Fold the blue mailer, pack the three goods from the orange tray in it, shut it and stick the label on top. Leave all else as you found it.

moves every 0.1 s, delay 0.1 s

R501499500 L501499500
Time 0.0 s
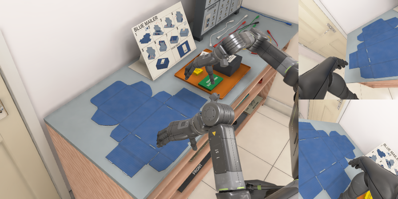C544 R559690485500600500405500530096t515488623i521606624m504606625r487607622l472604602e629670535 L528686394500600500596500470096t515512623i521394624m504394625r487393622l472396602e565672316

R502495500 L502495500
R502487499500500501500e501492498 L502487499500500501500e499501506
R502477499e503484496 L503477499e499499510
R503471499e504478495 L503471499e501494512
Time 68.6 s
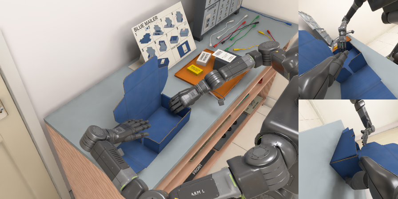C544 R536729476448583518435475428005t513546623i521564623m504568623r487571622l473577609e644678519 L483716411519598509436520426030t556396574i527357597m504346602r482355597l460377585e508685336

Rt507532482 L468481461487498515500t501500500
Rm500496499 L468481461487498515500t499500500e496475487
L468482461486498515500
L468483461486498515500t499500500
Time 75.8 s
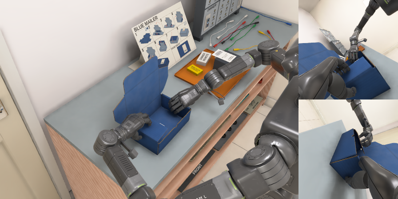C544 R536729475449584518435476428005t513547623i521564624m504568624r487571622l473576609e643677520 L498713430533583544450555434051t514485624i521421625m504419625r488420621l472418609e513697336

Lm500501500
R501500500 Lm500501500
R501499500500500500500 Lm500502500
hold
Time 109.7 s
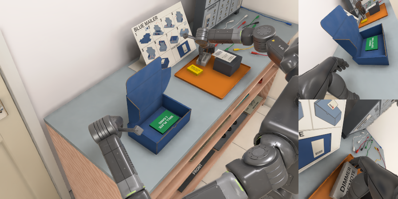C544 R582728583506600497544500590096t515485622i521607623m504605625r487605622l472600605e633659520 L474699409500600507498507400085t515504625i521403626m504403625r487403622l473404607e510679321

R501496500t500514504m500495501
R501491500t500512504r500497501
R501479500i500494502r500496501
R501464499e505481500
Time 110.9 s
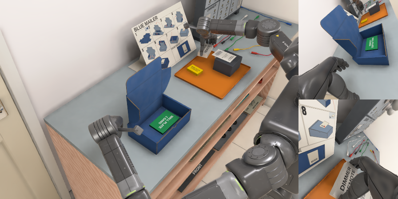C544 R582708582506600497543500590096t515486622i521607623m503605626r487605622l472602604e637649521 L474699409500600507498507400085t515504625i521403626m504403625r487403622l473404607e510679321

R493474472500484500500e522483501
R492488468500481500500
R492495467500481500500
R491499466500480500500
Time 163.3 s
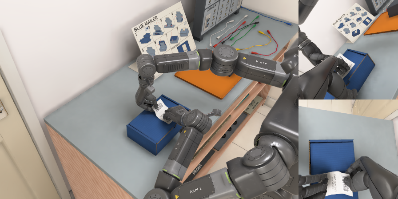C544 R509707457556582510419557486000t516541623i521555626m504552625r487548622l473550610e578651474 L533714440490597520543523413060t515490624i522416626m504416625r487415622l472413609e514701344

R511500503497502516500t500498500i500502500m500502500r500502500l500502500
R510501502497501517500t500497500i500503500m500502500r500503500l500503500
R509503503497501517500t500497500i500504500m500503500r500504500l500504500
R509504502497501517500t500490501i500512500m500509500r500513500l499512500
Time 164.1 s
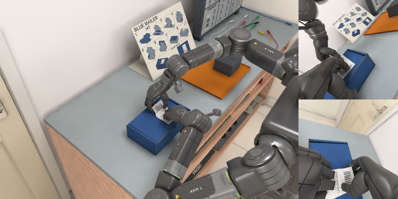C544 R514710459512599502402512486046t515519624i521580624m504579625r487573622l472576610e600653503 L533714440490597520543523413060t515490624i522416626m504415626r487415622l472413609e514701344

R505502502497501517500i499512498m500501500r500507500l500506499 Lm500499501
R503502502498501515500i499507499m500499501e518508513
R501500501499501509500i500502500
R501502501i501496502
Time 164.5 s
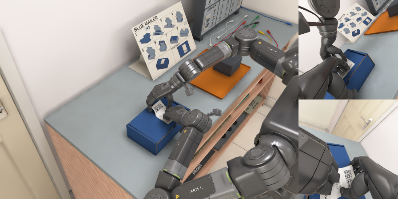C544 R515711460491600499401491487057t516513624i520591623m504580625r487580622l472582609e607656509 L533714440490597520543523413061t515490624i522416626m504414626r487415622l472413609e514701344

Rt500506500i501492503 Lm500501500
Rt501512499i501490502m500498500
R500503501500500500500t501517498i500489500m500497499 Lm500502500
R497503500t500510499i500496500m500501500r500503500l500503500
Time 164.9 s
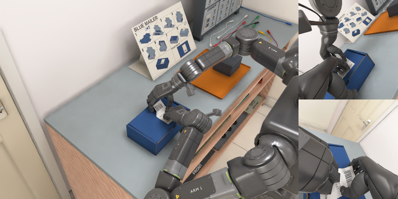C544 R515711460491600499401491487046t516519624i521581626m504579625r487580622l472582609e607656509 L533714440490597520543522413061t515490624i522416626m503414625r487415622l472413609e514701344

R493502499t499489502i500509501m500511501r500511500l500507500
R492501499t499475503i500517501m500519501r500517500l500515497 Lm501503501
R494502499t499471501i500517500m500518500r500515499l500514496
R497504500t500471498i500511499r500509499
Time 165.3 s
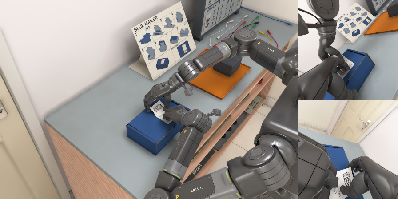C544 R512710459491600498401491487072t515508627i521594626m504595626r487596622l472597606e605656508 L533714440490597520543523413061t515490624i522416626m504414625r487415622l472413609e514701344

R497505500t500478495
R496503500t500485496 Lm500504501
R496502500
R498501500t500496499
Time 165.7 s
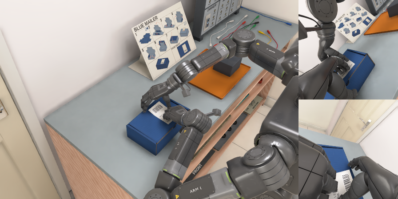C544 R510711459491600499401491487096t515486622i521599625m504599626r487600621l472600605e604657507 L533714441490597520543523413060t515490624i522416626m504415625r487415622l472413609e514701344

Rt500501500
R495499500500497502500t500503501
R486497500499494505500t500505501 Lm501504500
R479497500499494505500t500507502
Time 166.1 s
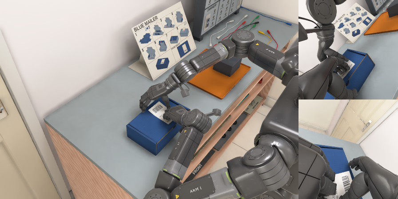C544 R507711459489599498402489483096t515485622i521599625m504599626r487600621l472600605e603658506 L533714441490597520543523413060t515490624i522416626m504415625r487415622l472413609e514701344

R477498501t500508502
R478500502t499509502
R480500502t499509502
R486501503t499510502 Lm500505500
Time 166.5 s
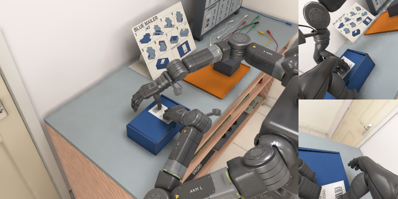C544 R498710459488599497403487481095t515489623i521599625m504599626r487600621l472600605e597659501 L533714441490597520543523413060t515490624i522416626m504415625r487415622l472413609e514701344

R493501502500500502500t499510502
R500488502t499510502e501492501 L501488498
R504471503500500501500t499510502e505482504 L499468496
R510462512500500500500t500502501e511479509 L488458489m500501500
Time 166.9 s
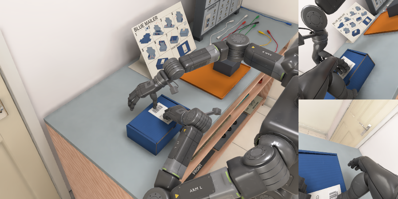C544 R497705460487599497403487481085t515499625i521599625m504599626r487600621l472600605e597655501 L532708440491598519544521413058t515490624i522416626m504419625r487415622l472413609e512698346

R519468521500500498500t500496500e518484514 L477465477m500497500
R525478531501500497500e523489517 L467475468
R527484534501500496500e524494517 L464482465m500497500
R527488536501500496500e527495517 L462485464
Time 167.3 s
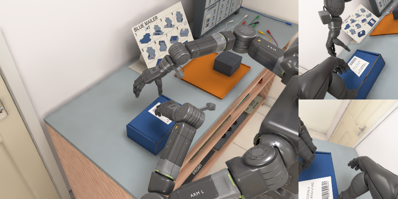C544 R505695471491600498402490481089t514495625i521599625m504599626r487600621l472600605e606650508 L520697428491598519543521412059t515490624i522416626m504416625r487415622l472413609e510687330

R527489536500500496500e525496515 L463486466
R520491526500500497500 L473488476
R510496512 L488494489
hold
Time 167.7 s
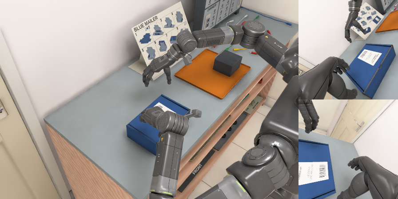C544 R513692482495600498402494481089t514495625i521599625m504599626r487600621l472600605e613649512 L509693418491598519543521412060t515490624i522416626m504416625r487415622l472413609e514679315

hold
R501500500
L502499500
hold
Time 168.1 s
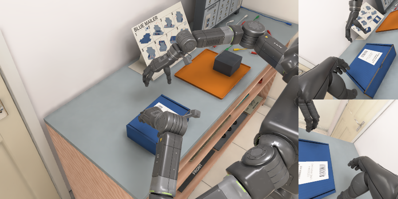C544 R513692482495600499402495481089t514495625i521599625m504599626r487600621l472600605e613649512 L509693418491598519543521412060t515490624i522416626m504416625r487415622l472413609e514679315

L502499500
R502499501 L502500500
hold
hold
hold
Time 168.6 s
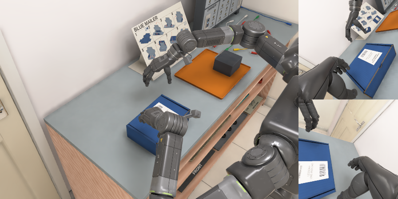C544 R513692482495600499402495481089t514495625i521599625m504599626r487600621l472600605e613649512 L509693418491598519544521412060t515490624i522416626m504416625r487415622l472413609e514679315

hold
hold
hold
hold
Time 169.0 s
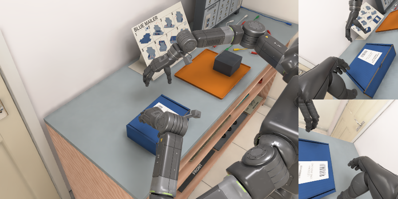C544 R513692482495600499402495481089t514495625i521599625m504599626r487600621l472600605e613649512 L509693418491598519544521412060t515490624i522416626m504416625r487415622l472413609e514679315

hold
hold
hold
hold
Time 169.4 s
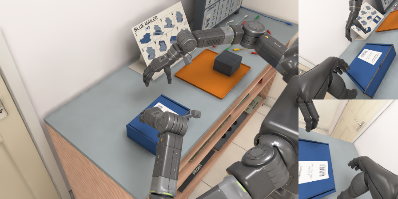C544 R513692482495600499402495481089t514495625i521599625m504599626r487600621l472600605e613649512 L509693418491598519544521412060t515490624i522416626m504416625r487415622l472413609e514679315

done
